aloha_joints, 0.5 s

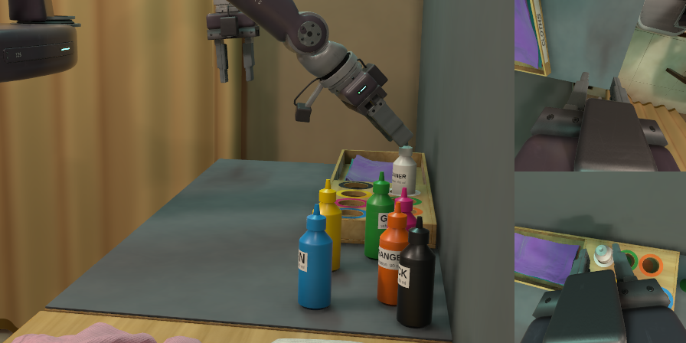R joints -20 70 18 38 -1 9 1, 725 53 136, 66 24 -71, 34 -94 0, 42. L joints 18 16 30 104 4 25 -111, 410 296 200, 8 0 -100, -100 -1 -8, 40. Torso joints 820. Base. Camera 724 -1203 337, -17 96 -21, 98 18 1
[0.312, 0.273, 0.527, 1.820, 0.062, 0.442, -1.932, 0.43, -0.349, 1.224, 0.313, 0.662, -0.012, 0.161, 0.017, 0.45, 0.820, 0.000, 0.000, 0.000]

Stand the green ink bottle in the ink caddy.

[0.311, 0.273, 0.527, 1.820, 0.061, 0.442, -1.930, 0.43, -0.289, 0.943, 0.494, 0.864, -0.125, 0.058, 0.135, 0.45, 0.820, 0.000, 0.000, 0.000]
